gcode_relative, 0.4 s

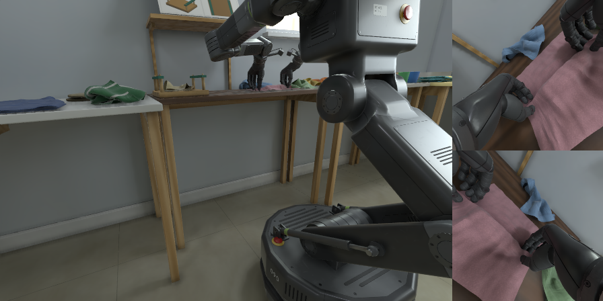R 583 -222 795, 0 0 -100, 99 16 0, 9, tips 15 33 125, 21 58 126, 4 56 126, -12 54 122, -28 56 110. L 589 -39 795, 0 -1 -100, -97 26 -1, 11, tips 14 -32 125, 21 -59 126, 4 -57 125, -12 -54 122, -27 -57 110. Base. Camera -452 625 848, 87 -38 -32, -41 -91 -3

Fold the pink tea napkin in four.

T1 G91 G1 X-0.3 Y0.0 Z0.2 A0.0 B0.0 C0.0 S0.0
T1 M100 (thumb) 0.2 7.6 0.1
T1 M100 (index) 0.8 -7.5 -0.2
T1 M100 (middle) 0.0 -7.4 0.3
T1 M100 (ring) 0.0 -4.2 0.1
T1 M100 (little) -0.9 -3.9 0.1
T2 G91 G1 X-0.4 Y0.0 Z-0.7 A0.0 B0.0 C0.0 S0.0
T2 M100 (thumb) 0.2 -5.7 0.2
T2 M100 (index) 0.4 7.7 -0.2
T2 M100 (middle) 0.0 4.9 -0.1
T2 M100 (ring) 0.0 4.7 0.1
T2 M100 (little) -0.5 5.8 0.1
